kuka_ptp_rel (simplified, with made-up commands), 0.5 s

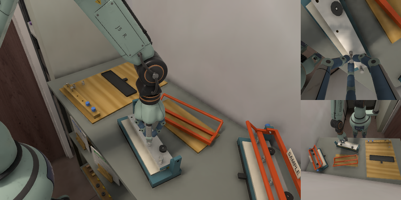R joints 22 23 119 1 33 49, 386 -166 107, 0 -3 -100, 31 -95 3, 9, tips 0 -11 146, 11 7 146, -11 7 146. Torso joints 304. Base. Camera 97 -504 614, 50 59 -63, 77 -63 3

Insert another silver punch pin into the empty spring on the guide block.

PTP_REL {A1 -0.06, A2 1.69, A3 0.10, A4 0.05, A5 -1.76, A6 0.00}
GRIP(0.0)
